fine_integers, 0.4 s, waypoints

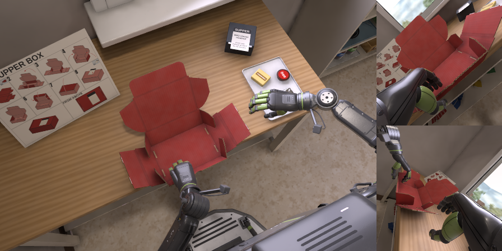R 441 -262 919, 26 43 -87, 44 74 50, 55, tips 15 12 124, 21 82 125, 4 82 125, -12 82 122, -28 84 109. L 365 64 831, 14 -1 -99, -98 13 -14, 34, tips 15 -23 124, 21 -71 125, 4 -72 125, -12 -71 122, -28 -73 109. Base. Camera 148 166 1885, 34 -17 -92, -42 -91 1
44096,-26219,91883,7740,27950,7482,5505,1481,1194,12435,2107,8185,12518,402,8214,12520,-1215,8247,12174,-2753,8443,10895,36464,6358,83096,-20007,22891,-1459,3355,1548,-2295,12446,2069,-7142,12504,419,-7158,12500,-1244,-7105,12169,-2781,-7316,10907,0,0,0

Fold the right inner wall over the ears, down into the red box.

44025,-26208,91860,7772,28039,7434,5518,1501,1246,12455,2102,8103,12517,404,8184,12532,-1220,8293,12172,-2751,8447,10893,36453,6276,83094,-19899,22979,-1443,2232,1457,-2915,12446,2068,-6553,12504,421,-6567,12499,-1243,-6365,12169,-2786,-6582,10909,-2,-1,-5
